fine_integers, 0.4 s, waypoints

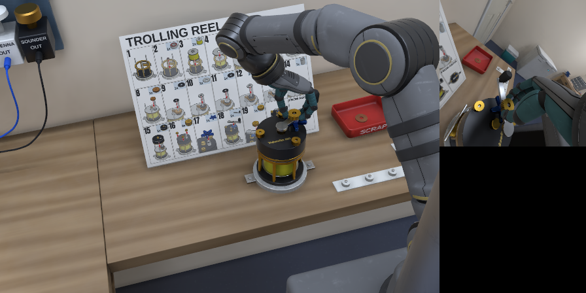R 489 65 993, 0 0 -100, -30 -95 0, 19, tips 12 23 104, 21 56 105, 5 54 105. Base. Camera -220 350 1658, 70 -13 -70, -23 -97 -6
48946,6525,99305,31033,-4817,-74,1898,1231,2329,10429,2053,5577,10550,479,5397,10526,0,0,0

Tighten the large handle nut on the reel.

49092,6465,99273,29932,9613,72,2535,1134,1907,10457,2038,5876,10552,572,5733,10558,10,-17,-1
